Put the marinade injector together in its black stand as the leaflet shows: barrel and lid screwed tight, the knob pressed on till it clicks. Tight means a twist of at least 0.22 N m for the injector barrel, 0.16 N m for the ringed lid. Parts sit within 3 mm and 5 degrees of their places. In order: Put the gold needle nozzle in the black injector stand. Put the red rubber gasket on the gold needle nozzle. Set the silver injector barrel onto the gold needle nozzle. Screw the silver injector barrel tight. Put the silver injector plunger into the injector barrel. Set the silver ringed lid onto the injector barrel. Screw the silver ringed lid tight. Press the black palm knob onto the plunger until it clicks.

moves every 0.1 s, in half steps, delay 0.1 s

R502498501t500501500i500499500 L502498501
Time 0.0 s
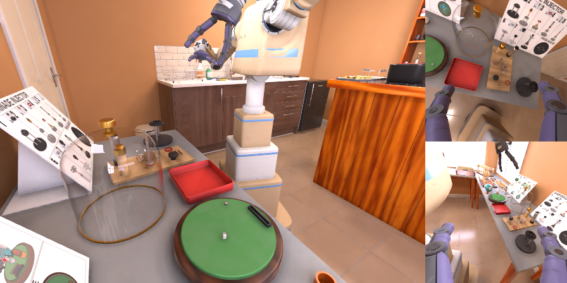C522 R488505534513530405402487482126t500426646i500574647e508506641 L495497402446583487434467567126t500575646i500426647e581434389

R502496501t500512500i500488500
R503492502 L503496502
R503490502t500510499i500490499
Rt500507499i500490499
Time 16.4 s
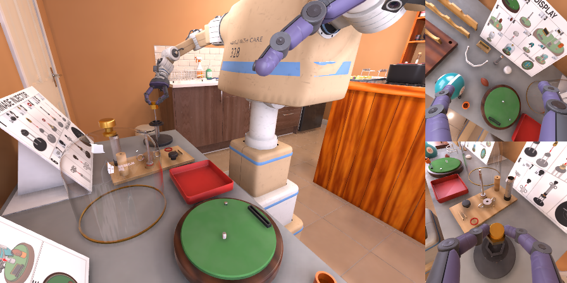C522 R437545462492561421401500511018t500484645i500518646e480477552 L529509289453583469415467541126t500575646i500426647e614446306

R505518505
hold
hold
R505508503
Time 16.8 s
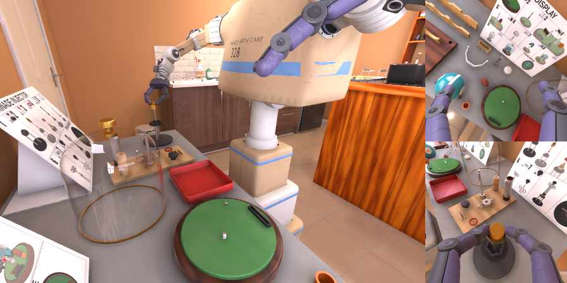C522 R437546462491560421401500511018t500484645i500518645e481477552 L529509289453583469415467541126t500575646i500426647e614446306

R505498503
R504490501
R502484502
R502484502
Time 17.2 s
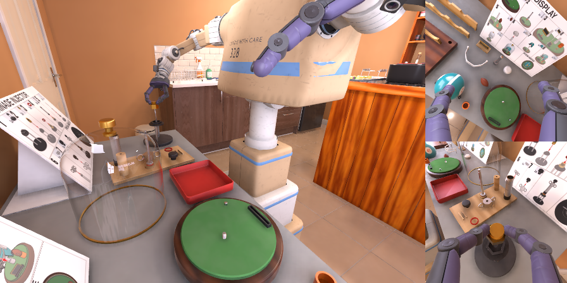C522 R437545462492561422401502512018t500484645i500518646e481477552 L528509289454583469415467541126t500575646i500426647e614447306

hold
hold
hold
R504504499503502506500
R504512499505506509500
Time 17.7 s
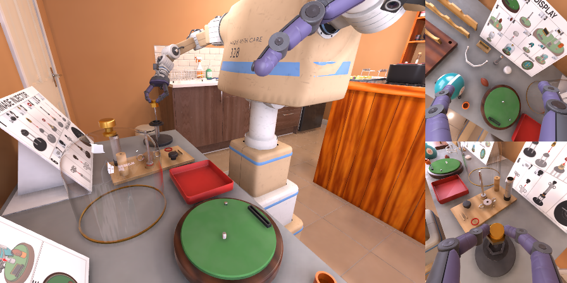C522 R437543463492562422401502511018t500484645i500518646e482477552 L529509289454583469415467541126t500575646i500426647e614446306

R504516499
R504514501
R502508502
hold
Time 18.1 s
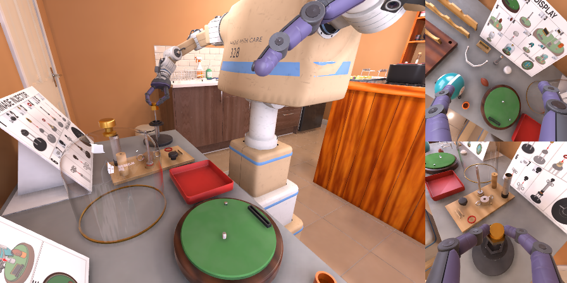C522 R438547462487563423401497514018t500484645i500518646e482477552 L529509289454583469415467541126t500575646i500426647e614446306

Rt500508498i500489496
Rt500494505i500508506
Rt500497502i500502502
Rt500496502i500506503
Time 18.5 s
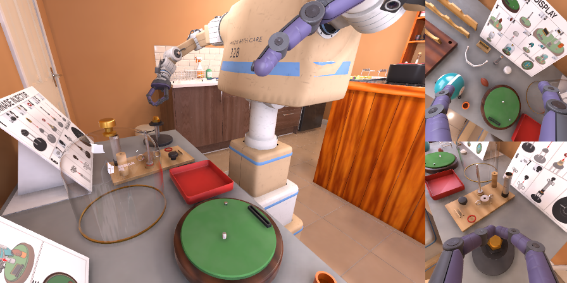C522 R438547463487563423401497514000t500490645i500507644e482477552 L529509289454583469415467541126t500575646i500426647e614446306

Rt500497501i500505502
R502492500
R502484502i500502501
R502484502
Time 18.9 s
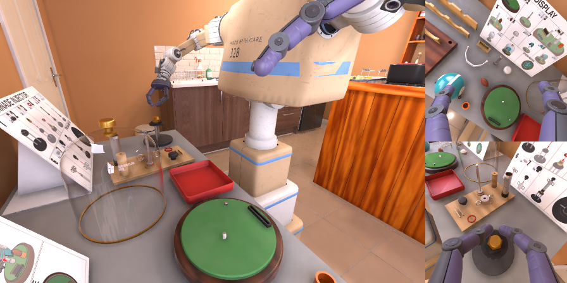C522 R437547463487563423401497514009t500487646i500512646e482477552 L529509289454583469415467541126t500575646i500426647e614446306

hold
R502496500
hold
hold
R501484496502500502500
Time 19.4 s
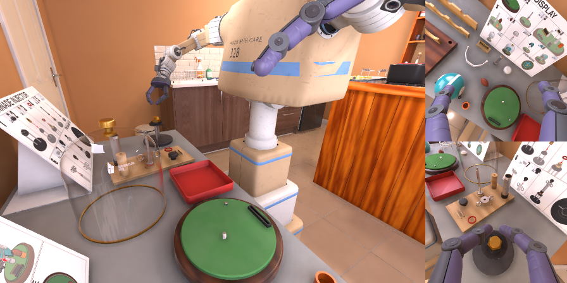C522 R438545463487563423401497514009t500487646i500512647e483476553 L529509289454583469415467541126t500575646i500426647e614446306

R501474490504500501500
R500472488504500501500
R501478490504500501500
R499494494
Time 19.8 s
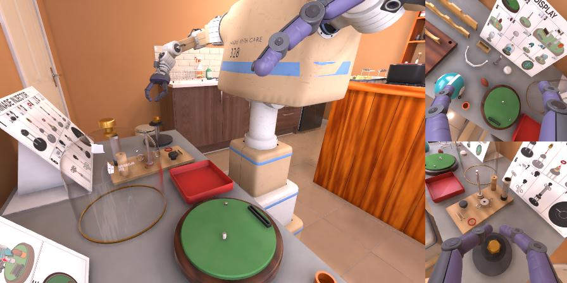C522 R437541460487565425401496514009t500487646i500512647e482476552 L529509289454583469415467541126t500575646i500426647e614446306

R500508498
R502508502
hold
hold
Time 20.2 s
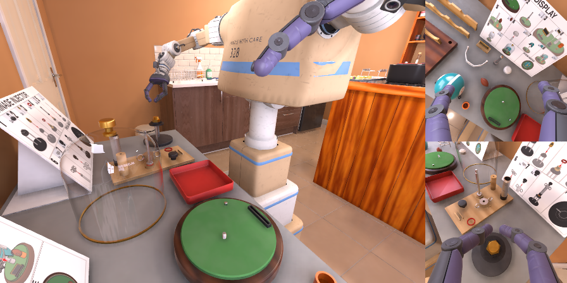C522 R437542460487565426401496514009t500487646i500512647e481476552 L529509289454583469415467541126t500575646i500426647e614446306

hold
R502506502486498502500
R503512506472498504500
R501516510464498505500
R502516512462498505500
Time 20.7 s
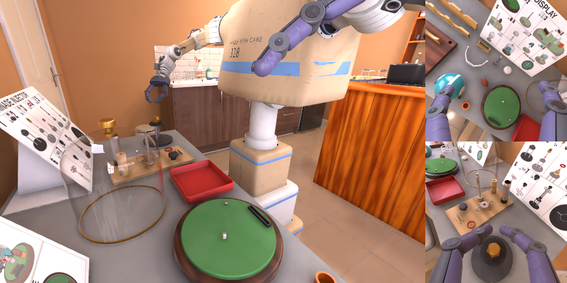C522 R437543460487558419401496513009t500487646i500512647e483476553 L529509289454583469415467541126t500575646i500426647e614447306

R501518510464498503500
R501520510468500505500
R503520508480500503500
R505520503
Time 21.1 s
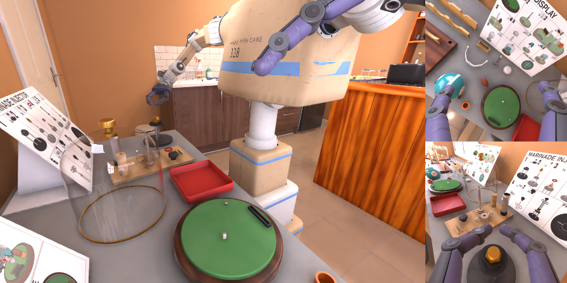C522 R437547462487536408401497513010t500487646i500512647e479479551 L529509289454583469415467541126t500575646i500426647e614446306

R502518500
R502514500
R502506500
hold
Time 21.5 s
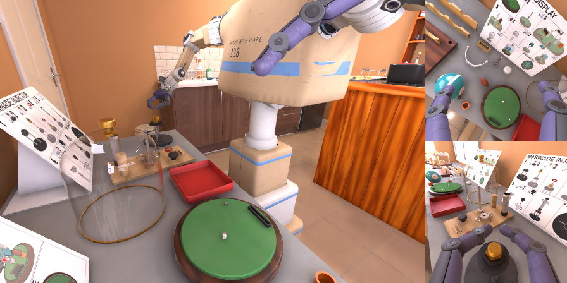C522 R437551462487532406401497513010t500487646i500512647e474480548 L529509289454583469415467541126t500575646i500426647e614446306

hold
Rt500497501i500503501
Rt500484505i500518505
Rt500464506i500539505
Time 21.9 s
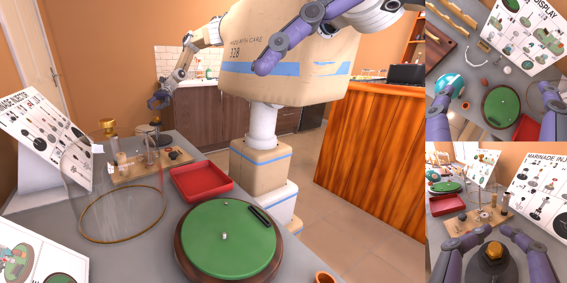C522 R437551462487532406401497513014t500484647i500514647e474480548 L529509289454583469415467541126t500575646i500426647e614446306

Rt500454501i500547500
Rt500458495i500543495
hold
Rt500490497
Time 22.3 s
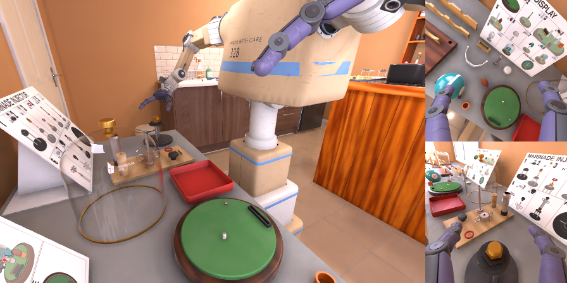C522 R437551462487532406401497513117t500432648i500566649e474480548 L529509289454583469415467541126t500575646i500426647e614446306

Rt500496499
Ri500502499
hold
R502492500t500512500i500488500
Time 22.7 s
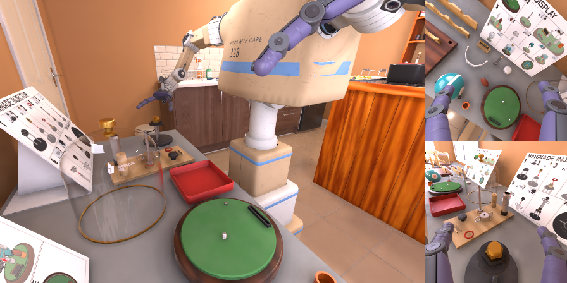C522 R437551462487532406401497513126t500425646i500573647e474480548 L529509289454583469415467541126t500575646i500426647e614446306

R502480500e507490507
R502472500502500502500t500510499i500489500e514486510
R504476497504498501500t500507499i500490499e513486508
R507482493508494503500t500506500i500489500
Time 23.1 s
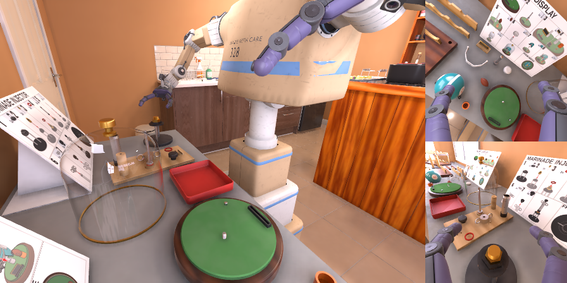C522 R437548462486533407401496513105t500439646i500560647e476478549 L529509289454583469415467541126t500575646i500426647e614446306

R508490489513490504500t500506500i500489500
R510502482521488505500t500506500i500488498
R513512476527486506500t500507500i500488494
R516522471531482508500t500508500i500487488
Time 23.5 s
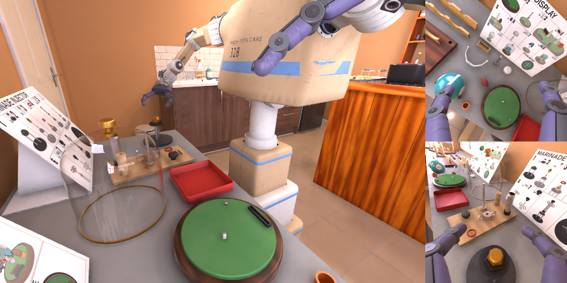C522 R439548458493546411400491504078t500448646i500542644e476477550 L529509289454583469415467541126t500575646i500426647e614446306

R518528469536480509500t500508499i500488486
R519530467540478510500t500508495i500490490
R523534460544474512500t500508492i500497495
R524536458546474512500t500509489i500498499
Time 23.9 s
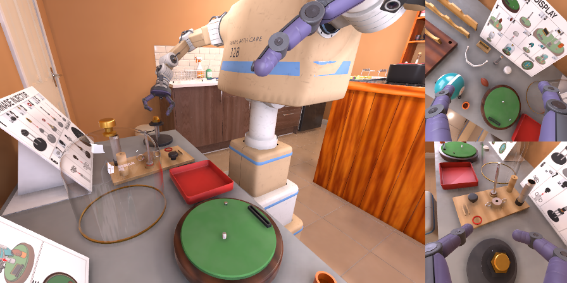C522 R443555453500565424402486487055t500458643i500530631e470478546 L529509289454583469415467541126t500575646i500426647e614446306

R524538456548472513500t500511489i500498500
R524540458550472513500t500509492
R524540458548474513500t500503502i500495499
R526538458548474513500t500494505i500499500
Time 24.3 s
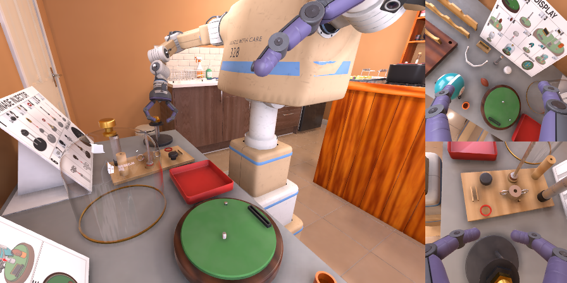C522 R448564444506587451408486463041t500470631i500528631e454482531 L529509289454583469415467541126t500575646i500426647e614446306

R524538458546474513500t500499498
R523536462544476512500t500503495i500502500
R521530467540480510500e465496345
R520526471534482509500t500503499e484496359
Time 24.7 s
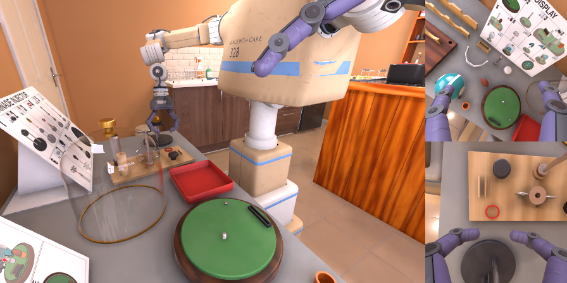C522 R452573436504598482418493443041t500470631i500527630e439484501 L529509289454583469415467541126t500575646i500426647e614446306

R517522477527486508500e497494381
R512514486519490505500
hold
R502500502
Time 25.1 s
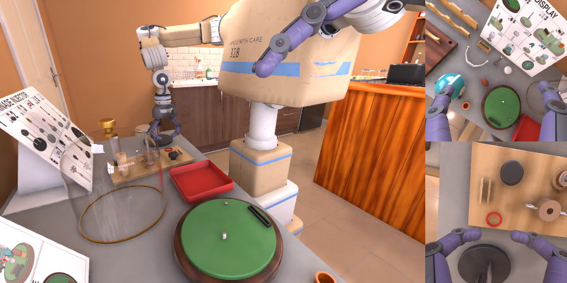C522 R455577432500600500424500435040t500472630i500528630e437483477 L529509289454583469415467541126t500575646i500426647e614447306

hold
hold
hold
hold
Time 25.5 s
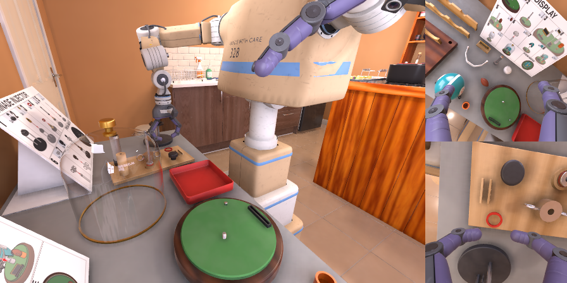C522 R455577432500600500424500435040t500472630i500528630e437483476 L529509289454583469415467541126t500575646i500426647e614447306

R501498504
hold
R501500504
hold
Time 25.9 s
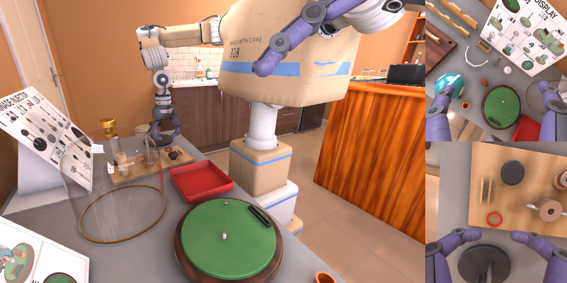C522 R455577432500600500424500435040t500472630i500528630e437483476 L529509289453583469415467541126t500575646i500426647e614447306

hold
R503514504
R503532504
R503542506
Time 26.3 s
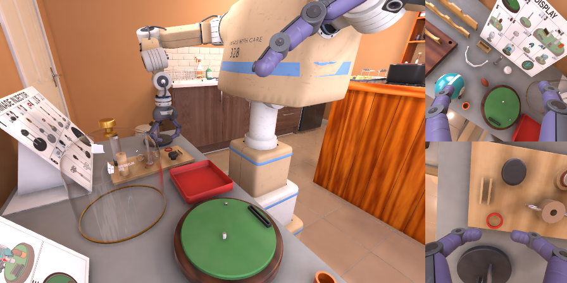C522 R455580432500600500424500435040t500472630i500528630e437484476 L529509289454583469415467541126t500575646i500426647e614447306

R503542504
R503534504
R503522504
R503516504
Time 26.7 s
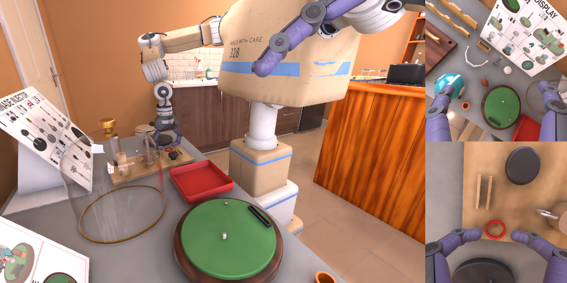C522 R455588433500600500424500435040t500472630i500528630e438490475 L529509289454583469415467541126t500575646i500426647e614447306

R500512502
hold
Ri500500501
hold
hold
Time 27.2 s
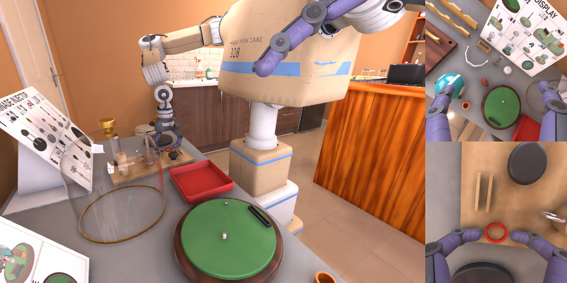C522 R455590433500600500424500435040t500472630i500527630e439492475 L529509289453583469415467541126t500575646i500426647e614447306

Rt500505500i500496501
R500500502
Ri500496501
Rt500502501i500496501
Rt500502501i500496501
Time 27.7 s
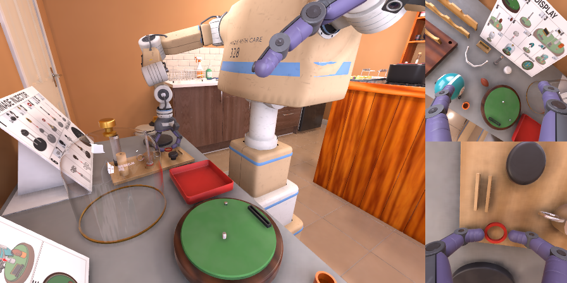C522 R455590433500600500424500435032t500476629i500524630e439492475 L529509289454583469415467541126t500575646i500426647e614447306

hold
Rt500499500i500499500
Rt500500499i500497499
Rt500501499i500496499
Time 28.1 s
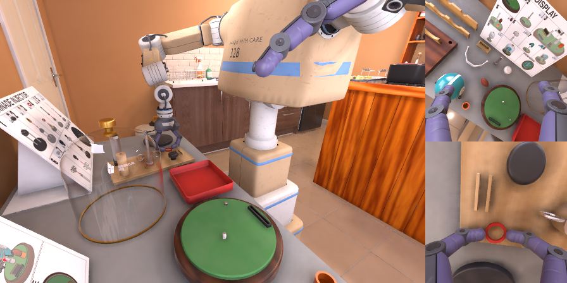C522 R455590433500600500424500435028t500477629i500521630e439492475 L529509289454583469415467541126t500575646i500426647e614447306

hold
R502496502t500502500
R502492502
R500484502t500502500i500498500
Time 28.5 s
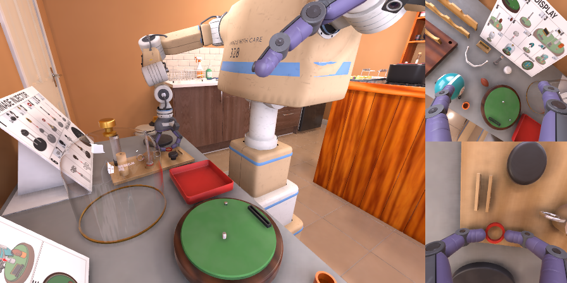C522 R455590433500600500424500435024t500478629i500519630e439492475 L529509289454583469415467541126t500575646i500426647e614447306

R500478502t500502500i500498500
R501474504
R501474504t500500501i500503501
R500482502
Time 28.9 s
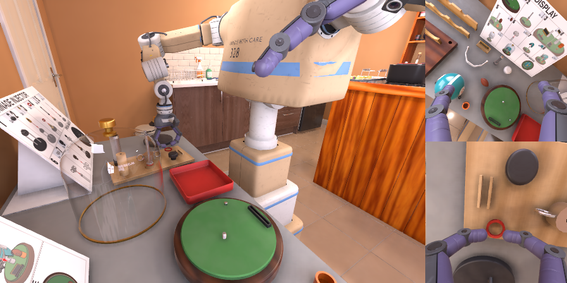C522 R455586433500600500424500435021t500480629i500517630e438490476 L529509289454583469415467541126t500575646i500426647e614447306

Ri500503501
hold
hold
R495478511500482500500
R490458518500460500500e494460511
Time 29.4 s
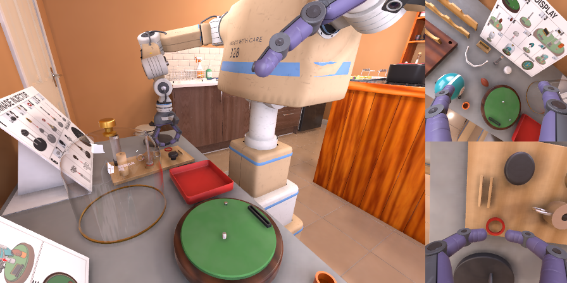C522 R455584433500600500424500435024t500479630i500520631e438489476 L529509289454583469415467541126t500575646i500426647e614447306

R485436524500438500500
R480424531500426500500
R479418535500418500500
R475420540502416500500e502428542
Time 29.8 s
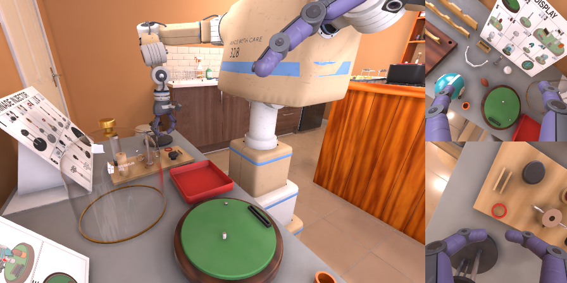C522 R452572437500600499456499410024t500479630i500520631e436478482 L529509289453583470415467541126t500575646i500426647e614447306

R469440549502414500500e507432548
R460460560502412500500
R455482569502418500500
R452492574502420500500
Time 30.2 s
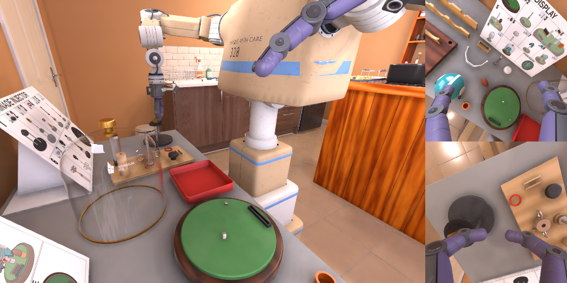C522 R444559449500600500525500403024t500479630i500520631e438465498 L529509289453583470415467541126t500575646i500426647e614447306

R459498563500432500500
R468498547500448500500
R485498524500472500500
R495498509
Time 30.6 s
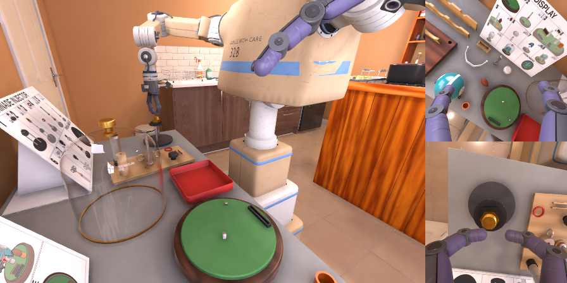C522 R436559460500600499564499423024t500479630i500520631e441465508 L529509289453583469415467541126t500575646i500426647e614447306

hold
hold
R509484493500482502500t500495500i500506500
R518474481500460502500t500493500i500508500e497478478
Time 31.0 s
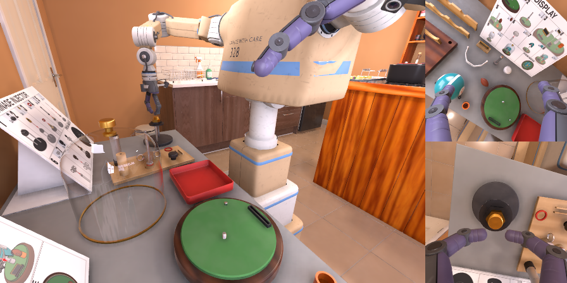C522 R436559461500600499565499424024t500479630i500520631e441465508 L529509289454583469415467541126t500575646i500426647e614446306

R525490466500438500500t500494500i500506500e492482457
R534514455502424500500
R538532452500418500500
R539542448498416500500
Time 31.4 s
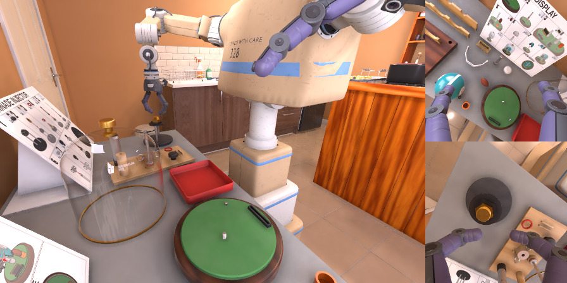C522 R441558454500600500590500457038t500472630i500527631e439463501 L529509289454583469415467541126t500575646i500426647e614447306

R541548448500416500500
R539546450500418500500
R541546450498416500500e497528426
R538544454498422500500e502528429
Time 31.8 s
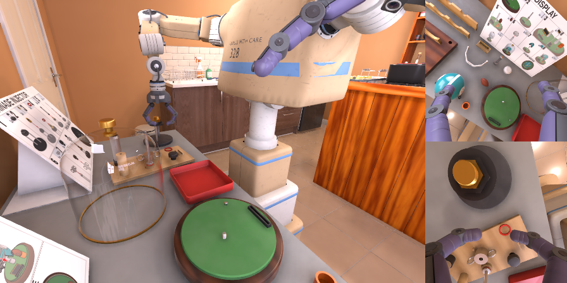C522 R449568443500600501598500517039t500472630i500527631e436469485 L529509289454583469415467541126t500575646i500426647e614447306

R531540463498434500500e504524441
R523532475498450500500
R512516486498472500500
R504504497
